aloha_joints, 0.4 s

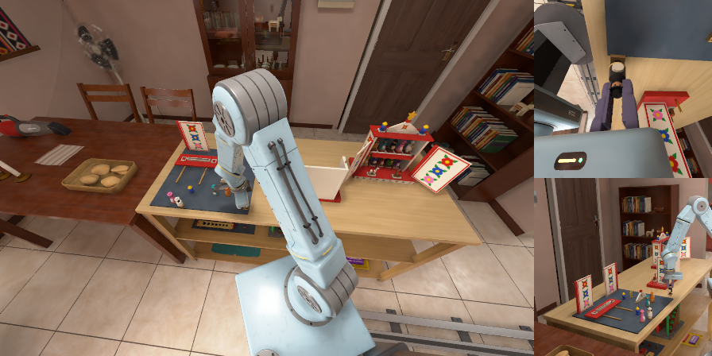R joints -24 32 -4 125 -22 33 122, 442 109 92, -1 -17 -99, 99 -13 1, 13. Torso joints 526. Base. Head -19 49. Camera 13 160 710, 62 -21 -76, -32 -95 0
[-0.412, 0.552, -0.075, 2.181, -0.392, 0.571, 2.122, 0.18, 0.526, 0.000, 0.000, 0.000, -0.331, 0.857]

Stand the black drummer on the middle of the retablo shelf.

[-0.391, 0.531, -0.062, 2.183, -0.389, 0.587, 2.122, 0.01, 0.525, 0.000, 0.000, 0.000, -0.330, 0.857]
